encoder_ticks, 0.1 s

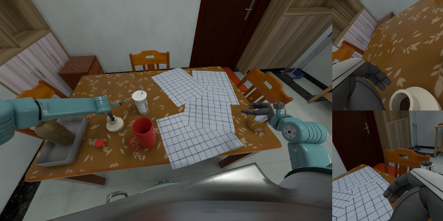R joints -26 20 43 131 -147 57 -107, 358 -486 256, 71 32 -63, 36 -93 -7, 51, tips 15 14 125, 21 80 125, 4 80 125. L joints 87 25 -124 75 -131 59 -68, 581 237 115, 0 0 -100, -82 -57 0, 63, tips 15 -7 125, 21 -86 126, 4 -86 125. Torso joints 389. Base. Head -13 52. Camera 116 -17 679, 60 -14 -79, -22 -97 0
1753,2278,2536,3540,371,2700,831,51,15,14,125,21,80,125,4,80,125,3036,2329,636,2900,553,2717,1274,63,15,-7,125,21,-86,126,4,-86,125,389,0,0,2048,1901,2640

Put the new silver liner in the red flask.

1753,2330,2604,3496,396,2742,836,52,15,13,125,21,80,125,4,80,125,3039,2330,636,2904,553,2718,1275,63,15,-7,125,21,-86,126,4,-86,125,388,0,0,2048,1901,2640
